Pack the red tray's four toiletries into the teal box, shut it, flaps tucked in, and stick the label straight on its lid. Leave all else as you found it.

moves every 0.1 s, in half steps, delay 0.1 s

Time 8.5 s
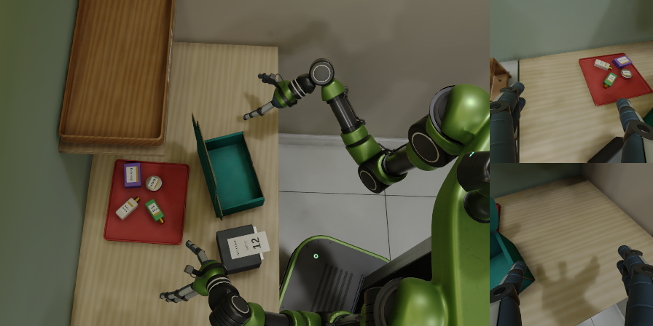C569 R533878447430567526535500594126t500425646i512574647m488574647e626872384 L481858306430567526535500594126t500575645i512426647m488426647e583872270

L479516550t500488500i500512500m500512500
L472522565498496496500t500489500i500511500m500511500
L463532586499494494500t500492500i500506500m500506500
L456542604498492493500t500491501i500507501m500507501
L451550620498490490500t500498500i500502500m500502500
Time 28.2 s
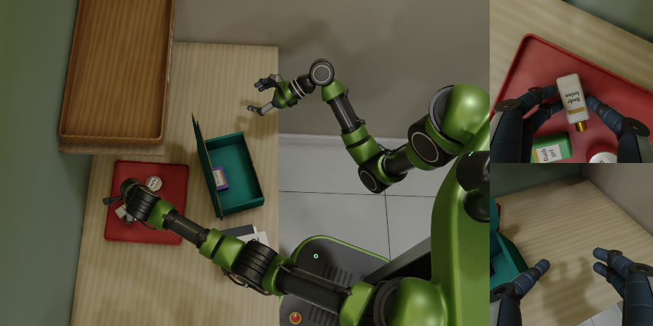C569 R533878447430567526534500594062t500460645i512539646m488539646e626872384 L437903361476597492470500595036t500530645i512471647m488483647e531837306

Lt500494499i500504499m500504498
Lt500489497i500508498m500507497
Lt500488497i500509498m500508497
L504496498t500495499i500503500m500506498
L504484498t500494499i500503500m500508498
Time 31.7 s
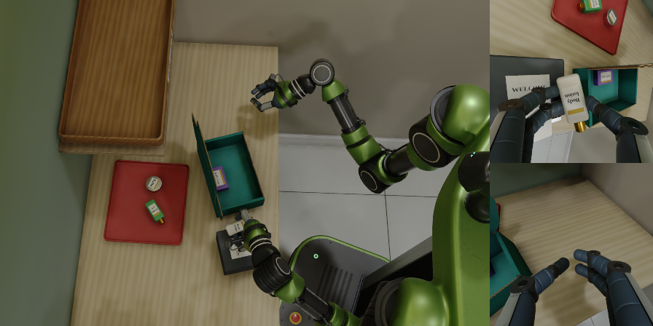C569 R533878447430567526534500594005t500489645i512511647m488511647e626872384 L523878344469585543490452587030t500526645i512476646m488484647e609872262

Rt500505500i500495500m500495500 L512512647495502496500
Rt500501500i500499500m500499500 L493514650495502496500
Rt500509496i500493497m500493497 L481516650493500496500
Rt500520489i500484492m500484492 L470520646493500496500
Rt500529480i500476486m500476486 L464526644493500496500
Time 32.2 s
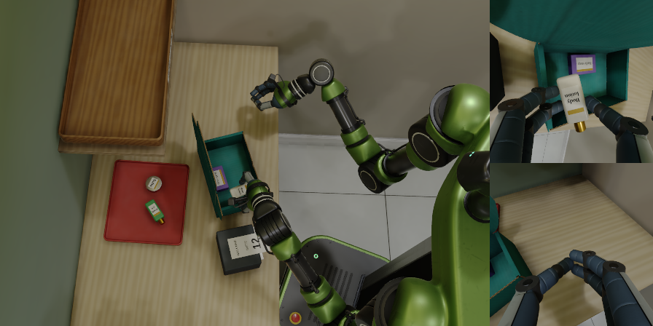C569 R533878447430567526535500594000t500496644i512505646m488505646e626872384 L523881373472588539489457589030t500526645i512476646m488484647e594873272

Rt500522485i500481490m500481490 L459534638494502498500
Rt500514492i500487494m500487494 L457544631494502498500
Rt500505496i500494497m500494497 L461554608
Rt500499500i500499500m500499500 L469560578
Rt500495502i500503501m500503501 L478558546
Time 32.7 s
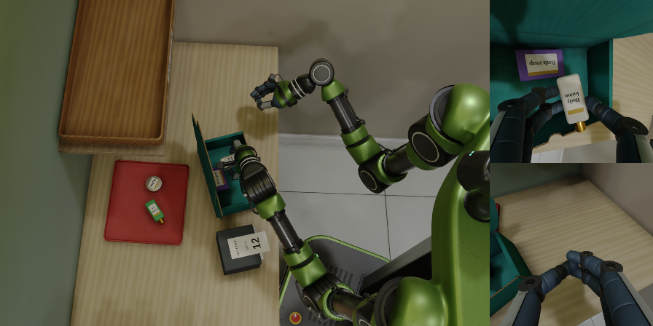C569 R533879447430567526535500594000t500500642i512502645m488502645e626872384 L516889399474590535489461592030t500526645i512476646m488484647e580869292

Rt500495502i500503501m500503501 L487550523
Ri500503501m500503501 L491540511
L495534506t500493499i500504499m500510497
L496526505
Ri500503501
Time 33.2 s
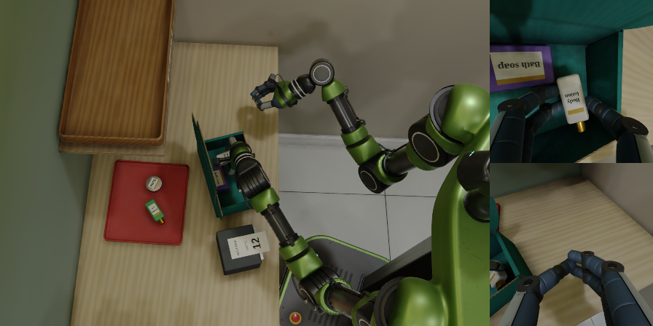C569 R533878447430567526534500594000t500498642i512504645m488504645e626872384 L513899404474590535489461591030t500527645i512476646m488484647e577867297

Rt500496501m500503501 Lt500492498m500509497
hold
hold
hold
Lt500494499i500503499m500507498
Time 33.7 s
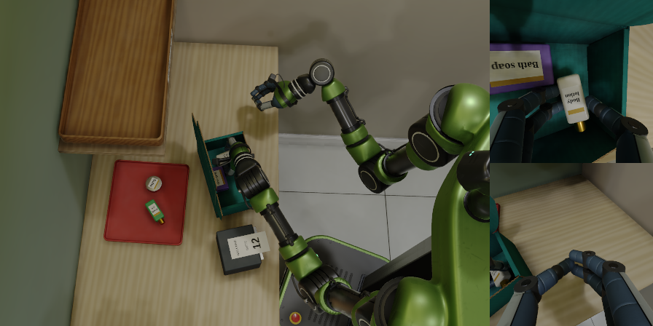C569 R533878447430567526534500594000t500495643i512506646m488506646e626872384 L513900404474590535489461591030t500527645i512476646m488484647e577867297

Rt500505498i500496498m500496498 Lt500498500i500501500m500502500
Rt500518491i500486493m500486493 Lt500501500i500499500m500499500
Rt500527481i500477486m500477486 Lt500502500i500498500m500498500
Rt500521486i500482490m500482490 Lt500503500i500497500m500497500
Rt500511492i500489494m500489494 Lt500504500i500496500m500497500
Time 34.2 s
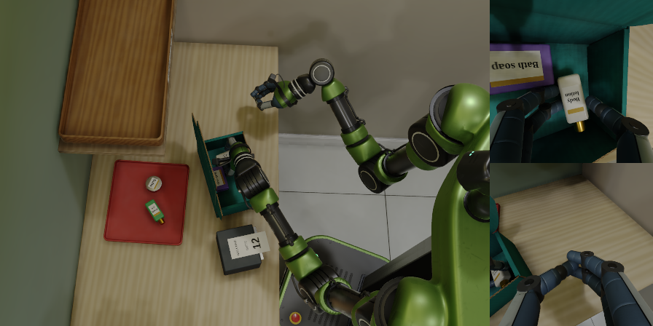C569 R533878447430567526534500594000t500502639i512502644m488502644e626872384 L513900404474590535489461591034t500529646i512474646m488482648e577867297

Rt500504498i500494498m500494498 Lt500502500i500499500m500494499
Rt500499500i500499500m500499500 Lt500499500m500490499
Rt500494503i500504502m500504502 Li500500501m500492499
Rt500493503i500505502m500505502
L501496496i500499500
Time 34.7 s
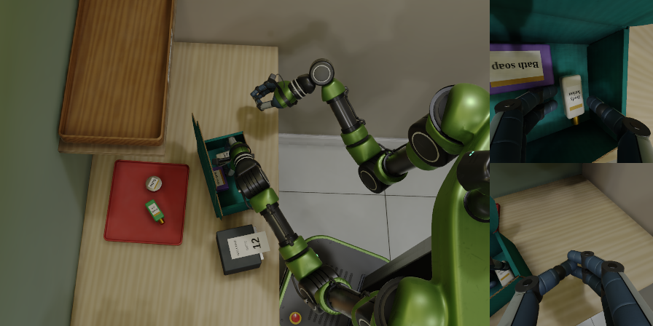C569 R533878447430567526534500594000t500499641i512504645m488504645e626872384 L513900404474590535489461591041t500530646i512472647m488472647e577867297

L503484490
L506466484
Rt500511495i500491496m500491496 L510446475
Rt500523486i500481490m500481490 L515432463
Rt500527481i500476486m500476486 L525424438500502503500
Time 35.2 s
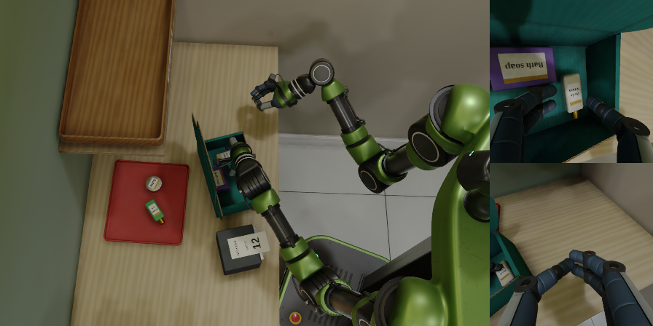C569 R533878447430567526534500594000t500498642i512504645m488504645e626872384 L514895402474590535489461591042t500530646i512471646m488471647e578868296

Rt500519487i500483490m500483490 L532422410501506506500
Rt500510494i500490495m500490495 L540432382500514510500
Rt500504498i500495498m500495498 L539444364497522513500
Rt500499500i500500501m500500501 L537460354494530516500
Rt500493503i500504502m500504502 L531470349493534518500
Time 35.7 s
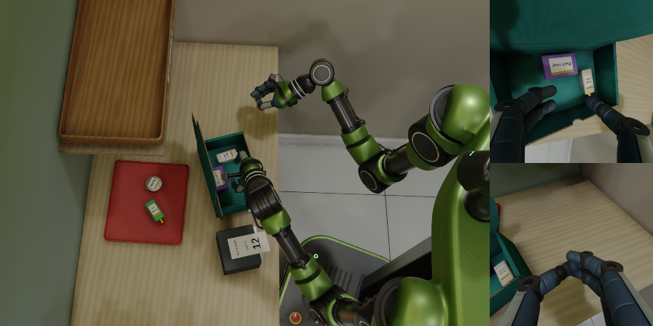C569 R533878447430567525534500594000t500501640i512502644m488502644e626872384 L520882383472588537498461592042t500530646i512471646m488471647e584871284

Rt500492503i500505502m500505502 L519480348491538521500
L506484345491538521500
L486492346488540521500
L467496351488542521500
Rt500511495i500491496m500491496 L441502361486544520500
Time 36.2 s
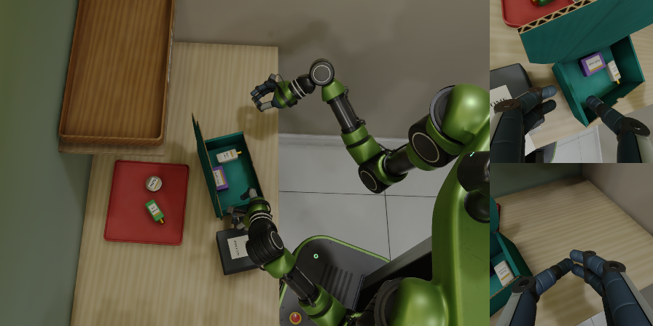C569 R533878447430567525534500594000t500494642i512507646m488507646e626872384 L522878353469587539526468591042t500530646i512471646m488471647e596873269

Rt500523486i500481489m500481489 L420506374485544519500
Rt500495503i500501502m500501502 L394512400483544517500
Rt500492505i500504503m500504503 L374516430482544516500
L359520470480542515500
L356522506480540512500
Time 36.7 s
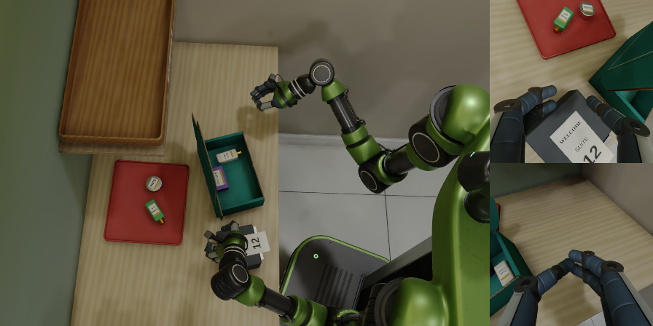C569 R533878447430567526534500594000t500494643i512506647m488506647e626872384 L504880333470587539555482581042t500530646i512471646m488471647e588873272

Rt500500498i500496498m500496498 L360522541481538510500
Rt500514491i500485492m500485492 L368524563482536509500
Rt500525483i500477486m500477486 L375524576484534507500
Rt500524484i500479487m500479487 L383524582485530506500
Rt500515490i500486492m500486492 L401522576488526505500
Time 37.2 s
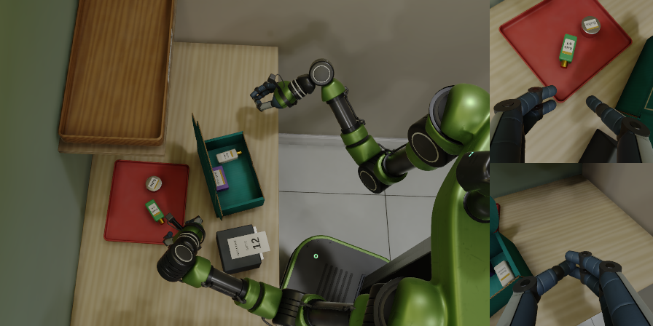C569 R533878447430567526535500594000t500499640i512499644m488499644e626872384 L477885341475590536575495566042t500530646i512471646m488471647e558865282

Rt500507496i500492496m500492496 L420522566491520505500
Rt500502499i500497499m500497499 L440522551
Rt500496502i500501501m500501501 L455522538497506503500
Rt500492503i500505502m500505502 L474516525
Rt500493503i500504502m500504502
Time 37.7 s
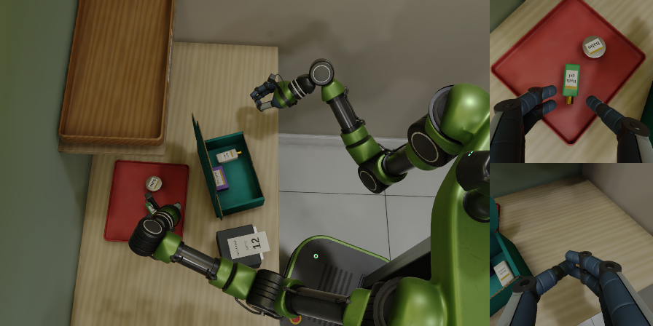C569 R533878447430567526535500594000t500496641i512501645m488501645e626872384 L462890353477591533582500557042t500530646i512471646m488471647e541852292

hold
hold
Rt500511495i500491496m500491496
Rt500523486i500481489m500481489
Rt500527481i500477485m500477485 L499508502t500503500i500497500m500497500
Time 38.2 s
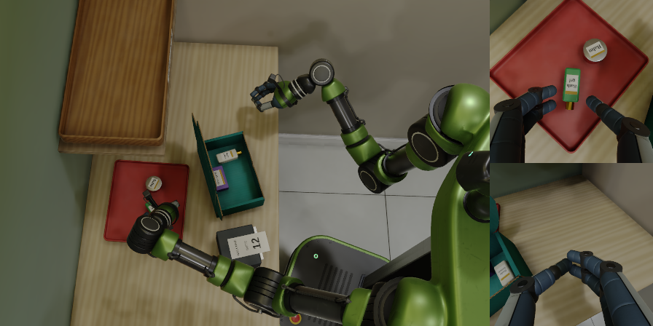C569 R533878447430567526534500594000t500494642i512501645m488501645e626872384 L461891354477591533582500557042t500530646i512471646m488471647e539851293

Rt500519488i500484490m500484490 L494526508
Rt500510495i500491495m500491495 L489542514i500498500
Rt500504498i500496498m500496498 L489548517
Rt500498501i500500501m500500501 L489546517
Rt500493504i500505503m500505503 L491542514
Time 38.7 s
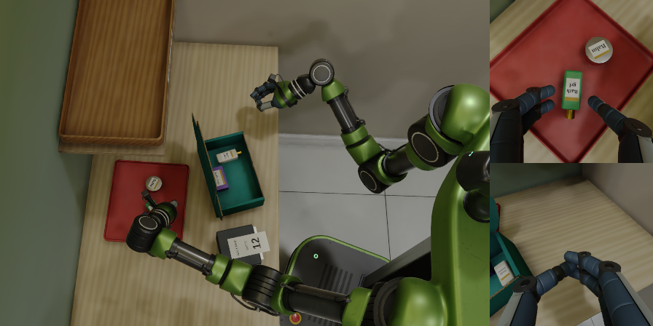C569 R533878447430567526534500594000t500499639i512499644m488499644e626872384 L459897357477591534582500557047t500533646i512469646m488469647e538849294

Rt500491504i500506503m500506503 L495532509
hold
hold
Rt500503499i500497498m500497498
Rt500518491i500485492m500485492
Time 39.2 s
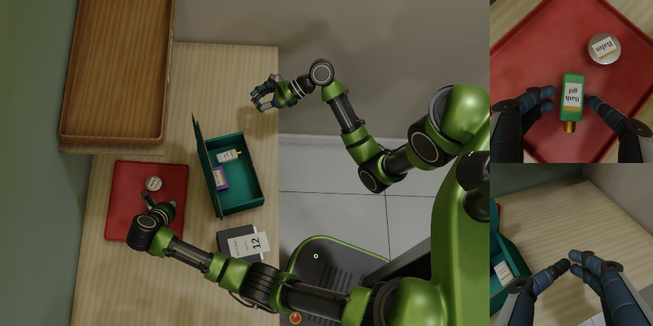C569 R533878447430567526534500594000t500490643i512505647m488505647e626872384 L458902358477591534582500557047t500533646i512469646m488469647e536848295

Rt500528483i500477486m500477486
Rt500523485i500480488m500480488 L501498498
Rt500513492i500487493m500487493
Rt500507496i500493496m500493496 Lt500495500i500505500m500505500
Rt500501499i500498499m500497499
Rt500496502i500502501m500502501 Lt500495500i500505500m500505500
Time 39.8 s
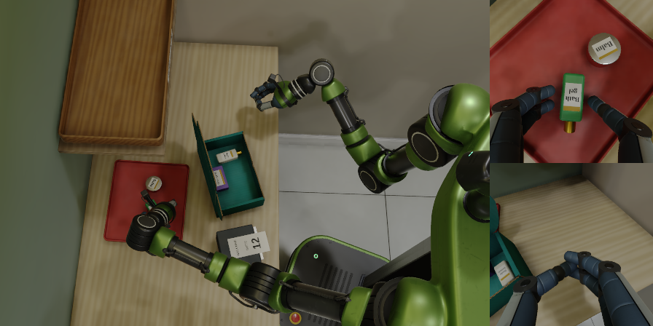C569 R533878447430567526534500594000t500499639i512499644m488499644e626872384 L458902358477591533582500557045t500532646i512470646m488469647e536848295

Rt500491504i500506503m500506503 Lt500495500i500505500m500505500
Lt500495500i500505500m500505500
Lt500495500i500505500m500505500
Rt500498501i500501500m500501500 Lt500495500i500505500m500505500
Rt500512494i500490495m500490495 Lt500499500i500500501m500501500
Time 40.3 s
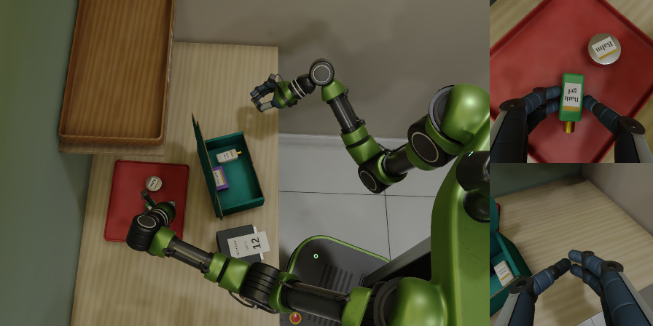C569 R533878447430567526534500594000t500490643i512505647m488505647e626872384 L458902358477591533582500557030t500524646i512477646m488477647e536848295

Rt500524486i500480489m500480489 Lt500495498i500503499m500503499
Rt500527482i500477486m500477486 Lt500490496i500507497m500507497
Rt500518489i500484491m500484491 Lt500486495i500510496m500510497
Rt500510495i500490495m500490495 Lt500488496
Rt500504498i500495498m500495498 L501490498t500488496i500510497m500510497
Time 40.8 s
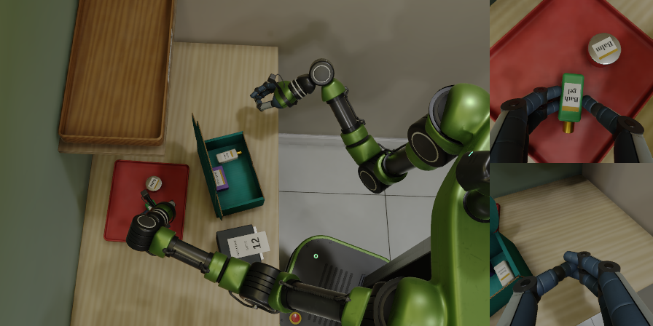C569 R533878447430567526534500594000t500500638i512498643m488498643e626872384 L458903358477591533582500557027t500522645i512478646m488478646e536848295

Rt500498501i500500501m500500501 L503478497
Rt500493503i500505502m500505502 L504464495
Rt500492503i500506502m500506502 L505458494
Rt500493503 L505462494
L504474495
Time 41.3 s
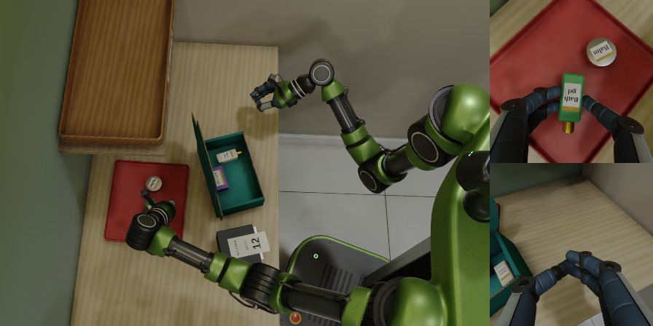C569 R533878447430567526534500594000t500496640i512502645m488502646e626872384 L458898358477591534582500557027t500522645i512478646m488478646e537848295

Rt500503499i500496498m500496498
Rt500517491i500485492m500485492
Rt500527483i500477486m500477486
Rt500523485i500481488m500481488
Rt500514492i500487493m500487493
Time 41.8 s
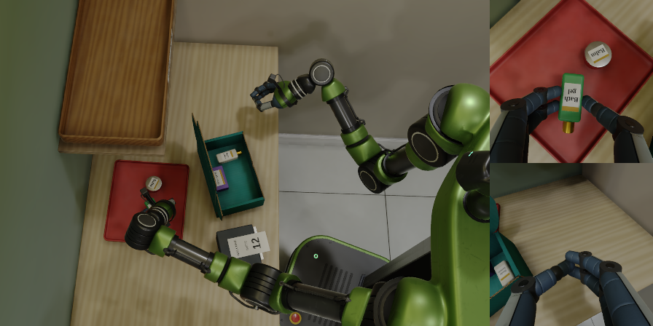C569 R533878447430567526534500594000t500498639i512499644m488499644e626872384 L459896358477591533582500557027t500522645i512478646m488478646e537848295

Rt500507497i500493497m500493497
Rt500501500i500498500m500498500 L510492490
Rt500496502i500502501m500502501 L525482476
Rt500492504i500505503m500505503 L548472454
Rt500492503i500505502m500505502 L574464432502498501500
L595460415500492503500
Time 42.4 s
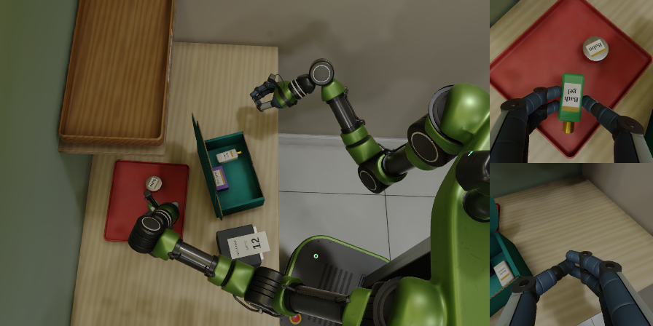C569 R533878447430567526534500594000t500495641i512502646m488502646e626872384 L463893354476591533582500557027t500522645i512478646m488478646e540851293

Rt500496501 L609460408499482504500
Rt500511495i500491496m500491496 L616462409496472505500
Rt500523487i500481489m500481489 L619462412493464505500
Rt500528482i500477485m500477485 L626462420491456505500
Rt500518489i500484490m500484490 L630460430489452504500
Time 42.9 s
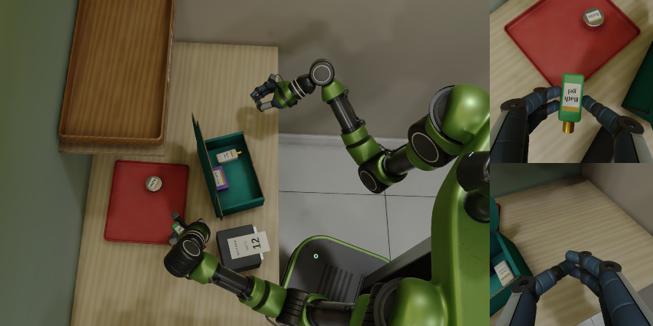C569 R533878447430567526534500594000t500498639i512499644m488499644e626872384 L483885337469591528572504569027t500522645i512478646m488478646e561866282

Rt500509495i500490495m500490495 L636458457487448503500
Rt500503498i500495498m500495498 L641456486485446503500
Rt500498501i500500501m500500501 L638460521485442503500
Rt500492504i500504503m500505503 L634466548482442503500
Rt500492504i500505503m500506503 L616478577482440503500
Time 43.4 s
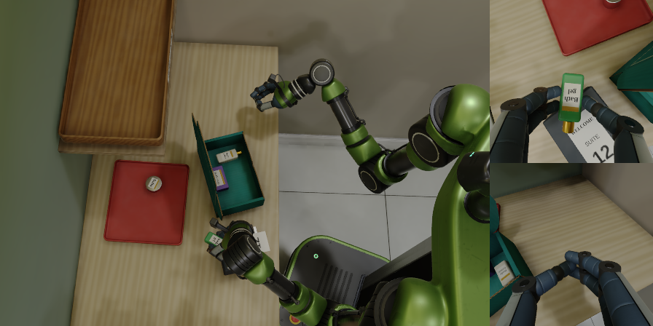C569 R533878447430567526534500594000t500497639i512500645m488500645e626872384 L510878332460592505543513589027t500522645i512478646m488478646e584872276

Ri500505502 L590492605482440503500
Rt500494502m500503501 L559506626482440503500
Rt500503499i500497498m500496498 L532518643480442502500
Rt500517491i500485492m500485492 L513528648480444502500
Rt500527483i500477486m500477486 L500538648482448503500
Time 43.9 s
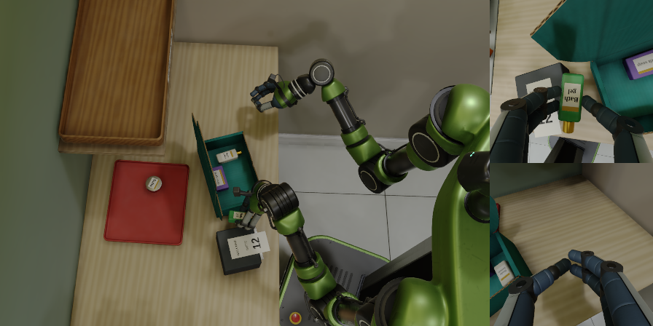C569 R533878447430567526535500594000t500493642i512503646m488503646e626872384 L524878353462590476505527596027t500522645i512478646m488478646e584871286

Rt500523485m500480488 L494550637482452503500
Rt500513492i500487493m500487493 L491566622485458503500
Rt500507496i500493496m500493496 L490574590487466503500
Rt500501500i500498499m500498499 L492578551493478502500
Rt500496502i500502501m500502501 L496570517496488502500
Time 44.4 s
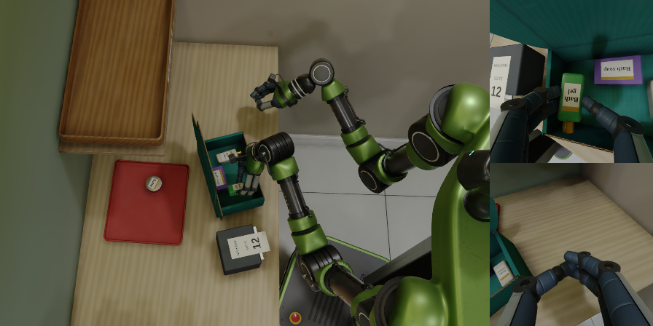C569 R533879447430567526535500594000t500498639i512499644m488499644e626872384 L523889378471585455475539589027t500522645i512478646m488478646e577862310

Rt500491504i500506503m500506503 L498558496
L502544488
L500534487
Rt500497501i500501500m500501500 L502526488503500500500
Rt500512495i500490495m500490495
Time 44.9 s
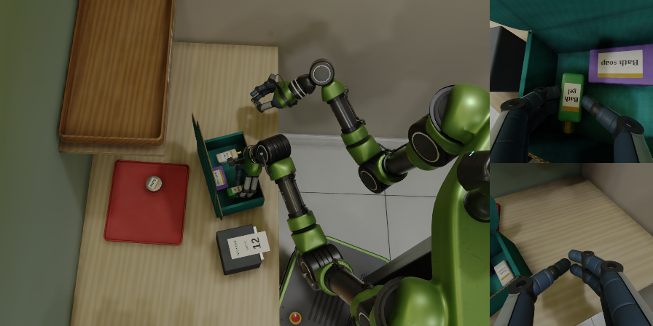C569 R533878447430567526534500594000t500490643i512505647m488505647e626872384 L522900378472584453472540587027t500522645i512478646m488478646e577862311

Rt500524487i500480489m500480489
Rt500528482i500477486m500477486
Rt500519488i500484490m500484490
Rt500510494i500490494m500490494
Rt500504498i500495498m500495498 Lt500492498i500508498m500508498
Rt500498501i500500501m500500501 Lt500497499i500503499m500503499
Rt500493503i500505502m500505502 Lt500501500i500499500m500499500
Rt500492503i500505502m500505502 Lt500502500i500498500m500498500
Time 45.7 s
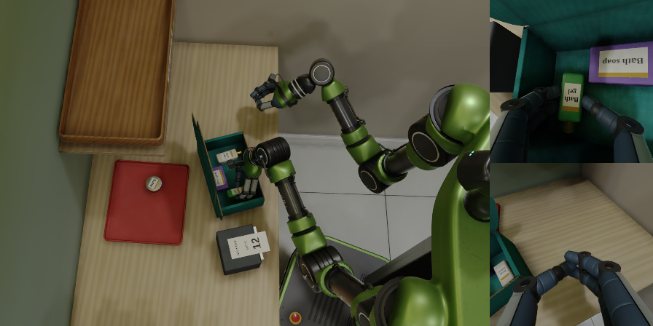C569 R533878447430567526534500594000t500497640i512500645m488500645e626872384 L522901377472584454472539588028t500523645i512478646m488478646e578862310

Ri500505502m500505502 Lt500503500i500497500m500496500
Lt500503500i500496500m500496500
Ri500501500m500501500 Lt500503500
Rt500511495i500490495m500490495 Lt500503500m500498500
Rt500523487i500480489m500480489 L500496500
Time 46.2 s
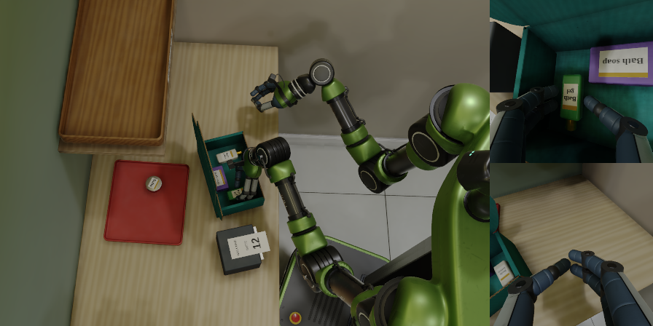C569 R533878447430567526534500594000t500491642i512504646m488504646e626872384 L522901377472584454472539588037t500527645i512473646m488473646e578862310

Rt500527483i500477486m500477486 L499484504i500499500
Rt500519488i500484490m500484490 L498466512t500501500
Rt500510494i500490494m500490494 L497446516
Rt500504498i500495498m500495498 L497430510500502500500
Rt500498501i500500501m500500501 L497422472506512499500
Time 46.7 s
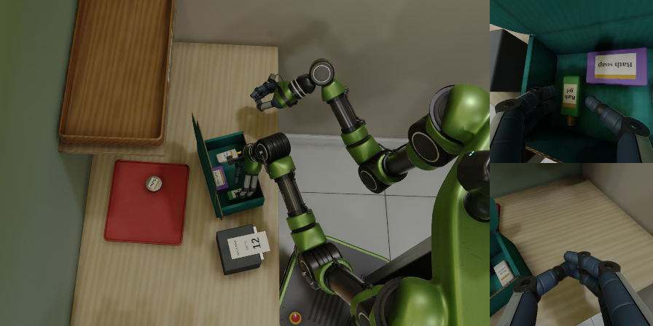C569 R533878447430567526534500594000t500499639i512499644m488499644e626872384 L522896379472584454472539588040t500529645i512472646m488472646e577861312

Rt500493503i500505502m500505502 L498422426514524499500
Rt500492503i500505502m500505502 L497432381523538498500
Rt500493503i500505502m500505502 L496444357529550496500
L490456345534558497500
Rt500503499i500497498m500497498 L485466342537564496500
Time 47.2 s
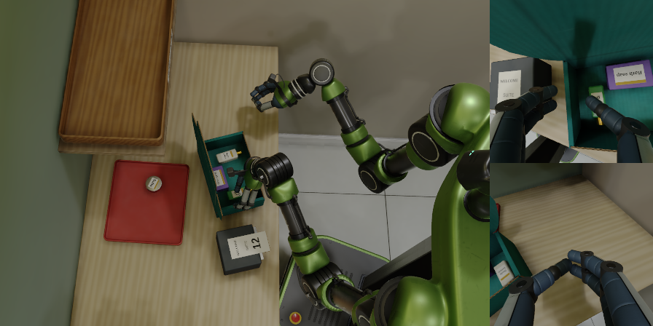C569 R533878447430567525534500594000t500491642i512504646m488504647e626872384 L521883363466590471492528596040t500529645i512472646m488472646e579867299

Rt500517491i500486492m500486492 L471478347537566496500
Rt500527483i500477486m500477486 L454488354535566498500
Rt500523485i500480488m500480488 L428496371534564500500
Rt500513492i500487493m500487493 L403504394533560498500
Rt500507497i500493497m500493497 L380506438527552499500
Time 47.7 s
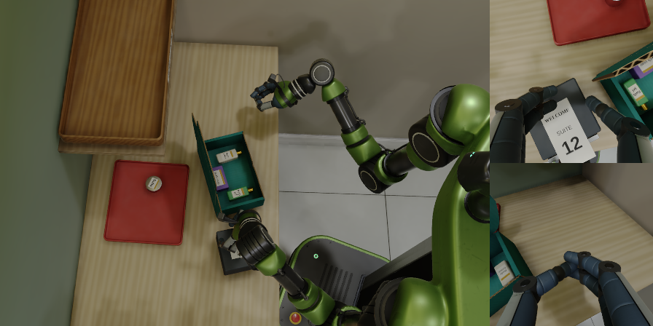C569 R533878447430567525534500594000t500499638i512498643m488498643e626872384 L512880336464593510535504593040t500529645i512472646m488472646e588873275

Rt500501500i500498499m500498499 L366508483521542499500
Rt500496502i500502501m500502501 L368510534513528500500
Rt500491504i500505503m500505503 L379512572504514501500
Ri500505502m500505502 L395514600497502500500
Rt500493503i500504502m500504502 L408514616494496501500
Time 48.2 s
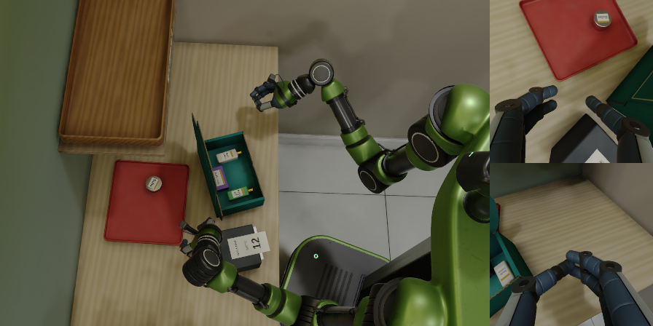C569 R533878447430567526534500594000t500495641i512502646m488502646e626872384 L487882337469591529556493582040t500529645i512472646m488472646e571869278

L414516624492492501500
Rt500511495i500491496m500491496 L417518629492492501500
Rt500523487i500481489m500481489 L423520628492492501500
Rt500528482i500476485m500476485 L428520625493494502500
Rt500518489i500484490m500484490 L441520609496494502500
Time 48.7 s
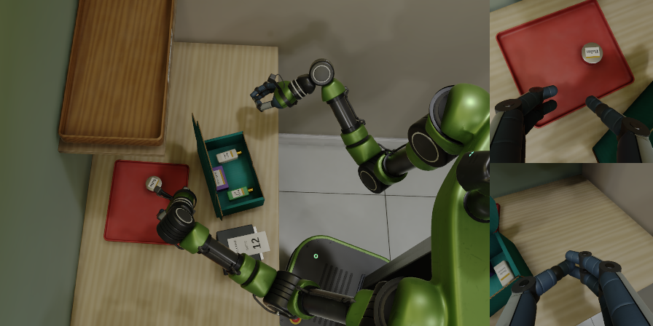C569 R533878447430567526535500594000t500498639i512499644m488499644e626872384 L470886361469592522553497585040t500529645i512472646m488472646e553860292

Rt500510495i500490495m500490495 L452518590496496502500
Rt500503498i500495498m500495498 L464518569
Rt500498501i500500501m500500501 L472518552499498502500
Rt500492503i500505502m500505502 L483514533
Rt500492503i500506502m500506502
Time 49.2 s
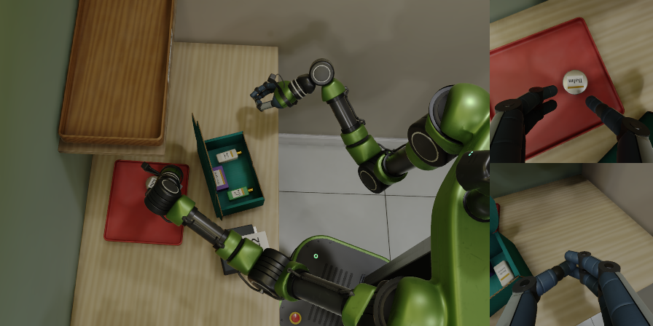C569 R533878447430567526535500594000t500497640i512500645m488500645e626872384 L461890377468593519551500586040t500529645i512472646m488472646e542849304

Ri500505502
hold
Rt500503499i500497498m500496498 L501498498
Rt500517491i500485492m500485492
Rt500527483i500477486m500477486 L498506499t500509500i500491500m500491500
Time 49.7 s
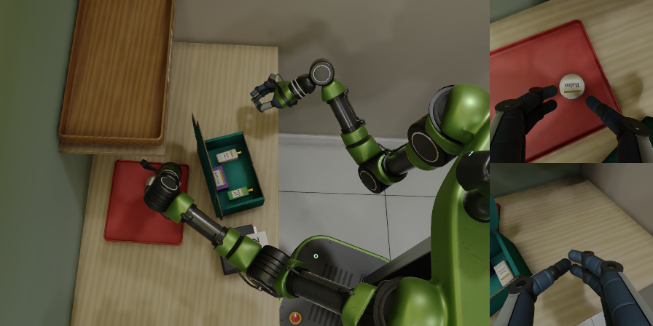C569 R533878447430567526534500594000t500493642i512503646m488503645e626872384 L460891378468593519551500586040t500529645i512472646m488472646e541847305

Rt500523485i500480488m500481488 L496518502t500513500i500487500m500487500
Rt500513493i500488493m500488493 L492530504
Rt500506497i500493497m500493497 L491536505
Rt500501500i500498499m500498500 L488538505
Rt500496502i500502501m500502501 L488536505
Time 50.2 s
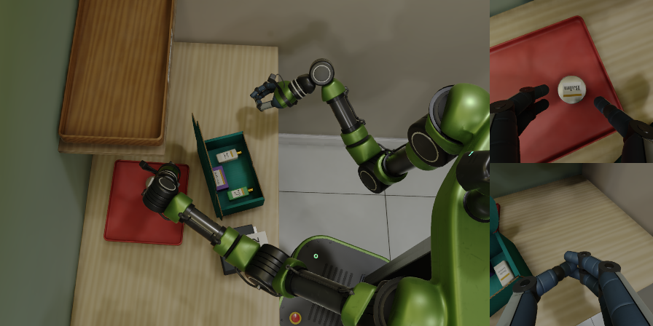C569 R533878447430567526534500594000t500499639i512499644m488499644e626872384 L458896379468593519551500586064t500541645i512460646m488460646e540846306

Rt500491504i500506503m500506503 L489534504
L489532504
L493524502
Rt500497501i500501500m500501500
Rt500512495i500490495m500490495
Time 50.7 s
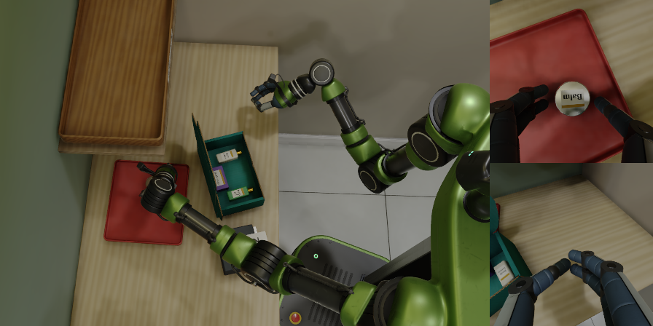C569 R533878447430567526534500594000t500490643i512505647m488505647e626872384 L456902381468593519551500586065t500542645i512460646m488460646e537843307

Rt500524487i500480489m500480489
Rt500527482i500477486m500477486
Rt500519488i500484490m500484490
Rt500510494i500490494m500490494
Rt500504498i500496498m500495498
Rt500498501i500500501m500500501 Lt500495500i500505500m500505500
Rt500493503i500505502m500505502
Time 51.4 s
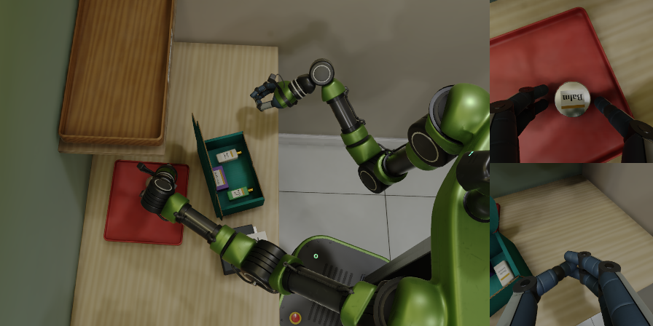C569 R533878447430567526534500594000t500498639i512499644m488499644e626872384 L456903381468593519551500586065t500542645i512460646m488460646e537842308

Rt500492503i500505502m500505502 Lt500495500i500505500
Ri500505502m500505502 Lt500495500i500505500m500505500
Lt500495500i500505500m500505500
Rt500503499i500497498m500497498 Lt500495500i500505500m500505500
Rt500517491i500486492m500486492 Lt500500501i500505500m500505500
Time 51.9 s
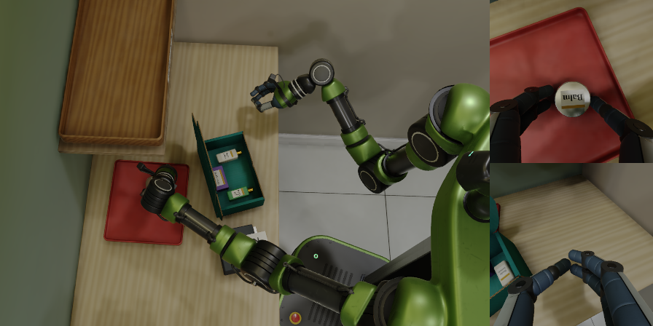C569 R533878447430567526534500594000t500491642i512505647m488505647e626872384 L456903381468593519551500586052t500534645i512467646m488463647e537842308

Rt500527483i500477486m500477486 Lt500501500i500505500m500505500
Rt500523485i500480488m500480488 Li500505500m500505500
Rt500513493i500487493m500487493 Li500500501m500505500
Rt500506497i500493497m500493497 Li500499500m500505500
Rt500501500i500498499m500498499 Lm500505500
Rt500496502i500502501m500502501 Lm500505500
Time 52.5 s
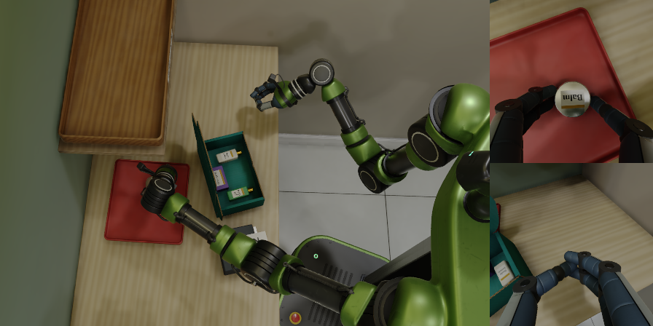C569 R533878447430567526534500594000t500498639i512499644m488499644e626872384 L456903381468593519551500586049t500535645i512471647m488467647e537842308

Rt500491504i500506503m500506503 Lm500505500
Lm500505500
Lm500505500
Rt500497501i500501500m500501500 Lm500506500
Rt500512495i500490495m500490495
Rt500524487i500480489m500480489 Lm500506500
